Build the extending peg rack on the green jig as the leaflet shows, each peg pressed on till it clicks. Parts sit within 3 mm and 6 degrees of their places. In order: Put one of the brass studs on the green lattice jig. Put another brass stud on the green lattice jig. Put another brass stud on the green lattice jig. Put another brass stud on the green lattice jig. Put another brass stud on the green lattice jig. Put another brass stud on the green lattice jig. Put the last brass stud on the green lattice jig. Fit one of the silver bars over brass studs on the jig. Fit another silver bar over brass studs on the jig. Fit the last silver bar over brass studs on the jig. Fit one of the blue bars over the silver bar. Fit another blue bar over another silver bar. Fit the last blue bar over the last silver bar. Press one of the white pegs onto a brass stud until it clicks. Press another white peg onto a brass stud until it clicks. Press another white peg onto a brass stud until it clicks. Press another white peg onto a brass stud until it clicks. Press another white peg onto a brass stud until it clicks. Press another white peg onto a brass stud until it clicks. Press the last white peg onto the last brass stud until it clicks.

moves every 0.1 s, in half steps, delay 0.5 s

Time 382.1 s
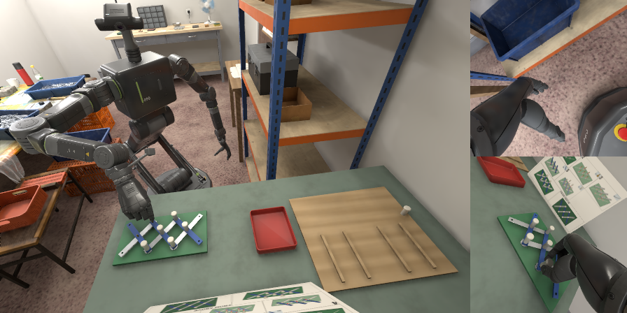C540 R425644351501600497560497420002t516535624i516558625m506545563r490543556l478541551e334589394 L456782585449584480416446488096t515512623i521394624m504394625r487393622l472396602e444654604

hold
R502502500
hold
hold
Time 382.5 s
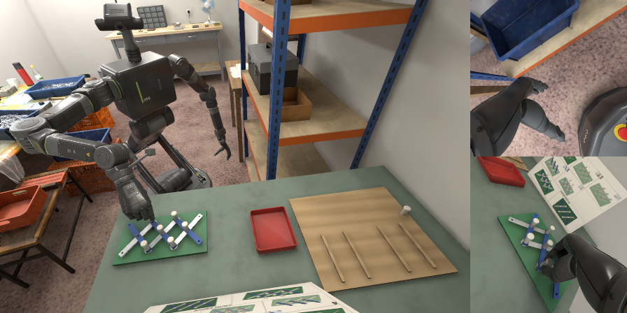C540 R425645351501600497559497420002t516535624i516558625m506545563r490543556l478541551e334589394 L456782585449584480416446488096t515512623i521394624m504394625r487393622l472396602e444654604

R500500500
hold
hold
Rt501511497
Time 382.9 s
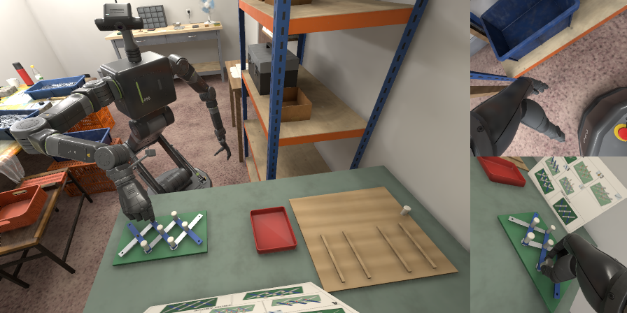C540 R425645351501600497559497420002t516535624i516558625m506545563r490543556l478541551e334590394 L456782585449584480416447488096t515512623i521394624m504394625r487393622l472396602e444654604

hold
hold
hold
hold
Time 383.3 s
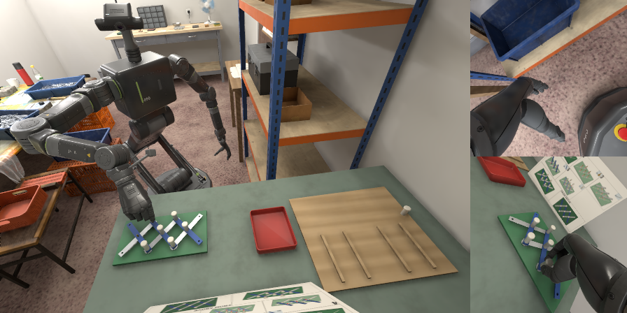C540 R425645351501600497559497420002t516535624i516558625m506545563r490543556l478541551e334590394 L456782585449584480416447488096t515512623i521394624m504394625r487393622l472396602e444654604

hold
hold
hold
hold
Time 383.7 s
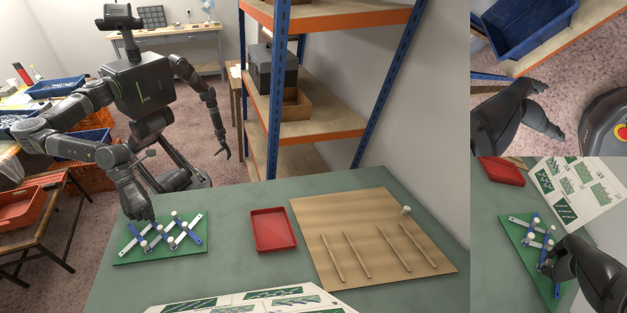C540 R425645351501600497560497420002t516534624i516558625m506545563r490543556l478541551e334590394 L456782585449584480416446488096t515512623i521394624m504394625r487393622l472396602e444654604

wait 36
Rt502514495i502486495
Rt503522491i504479491m500499501r500500501
R500502500t503525490i504476489
Ri505476489
R500504500m500500499r500500499
R500506500
R498508498
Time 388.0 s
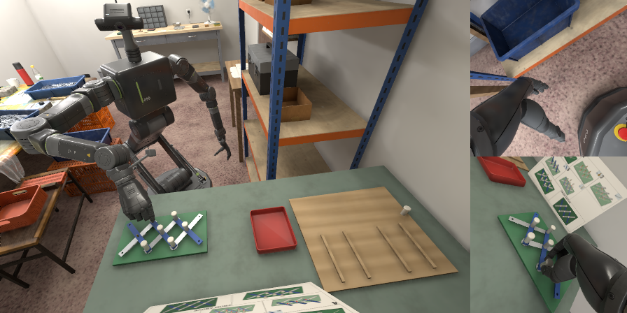C540 R425645351501600497559497420002t516535624i516558625m506545563r490543556l478541551e334590394 L456782585449584480416446488096t515512623i521394624m504394625r487393622l472396602e444654604

R498510498
R498512498
R498514500
R498516498
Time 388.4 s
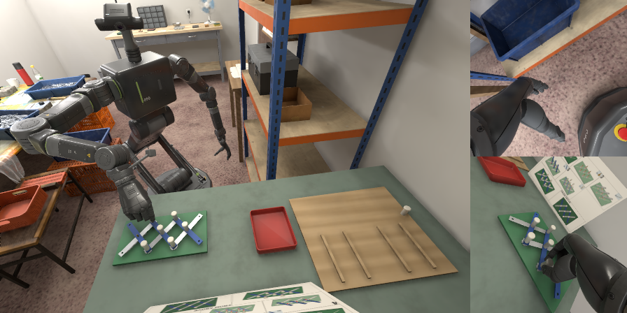C540 R425646351502600497560497420000t515536624i516558625m506545563r490543556l478541551e334590394 L456782585449584480416446488096t515512623i521394624m504394625r487393622l472396602e444654604

R498518498
R498520498
R498522500
R497522497
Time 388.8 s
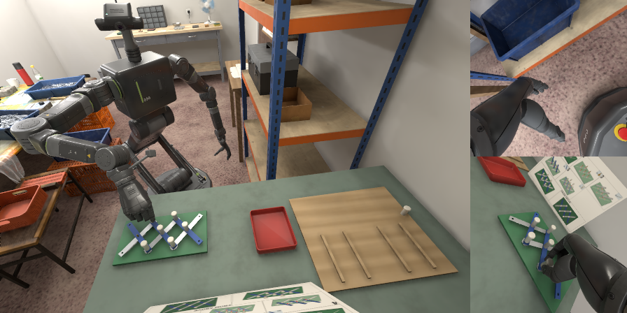C540 R425646351502600497560497420000t515536624i516558625m506545562r490543556l478541551e334590394 L456782585449584480416447488096t515512623i521394624m504394625r487393622l472396602e444654604

R497524497
hold
R498518498
R498508500
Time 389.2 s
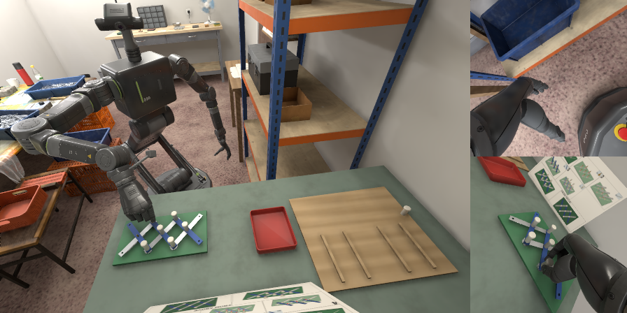C540 R425646351502600497560496420000t515536624i516558625m506545562r490543556l478541551e334590394 L456782585449584480416447488096t515512623i521394624m504394625r487393622l472396602e444654604

R500500500
hold
hold
hold
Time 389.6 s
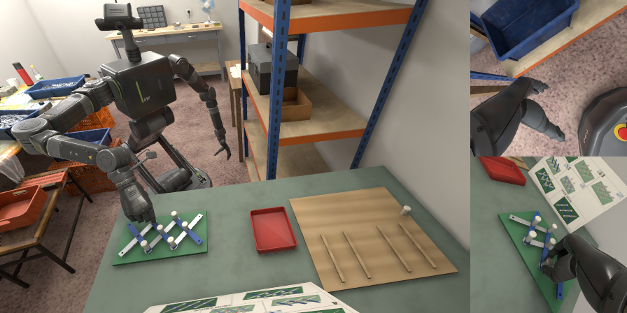C540 R425647351502600497560496420000t515536624i516558625m506545562r490543556l478541551e334591394 L456782585449584480416446488096t515512623i521394624m504394625r487393622l472396602e444654604

Rt503518493i503481492
Rt501506498i501493498
Rt500499500i500501500
Rt500499500
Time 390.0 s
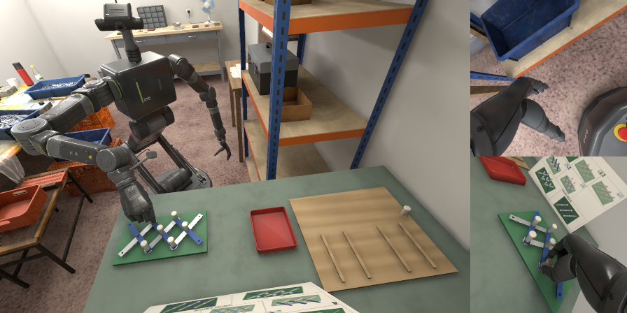C540 R425647351502600497560497420001t515536624i516558625m506545562r490543556l478541551e334591394 L456782585449584480416446488096t515512623i521394624m504394625r487393622l472396602e444654604

Rt500499500i500502500
R500500500t500498500i500502500
Rt500494500i499505500m500500502r500499501l500499501
Rt500493500i499507500r500499502l501498503
Rt500495500m500500505r500498506l501498505
Ri500503500m500497506r500499504
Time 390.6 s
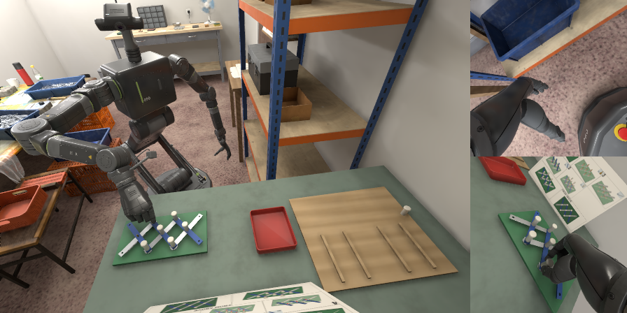C540 R425647351501600497559497420004t515533624i516560625m506545562r490543556l478541551e334591394 L456782585449584480416446488096t515512623i521394624m504394625r487393622l472396602e444654604

Rm500499507r500499507
Rm500500505l500500502
Rm500501504r500499503
Rr500500501l500500502
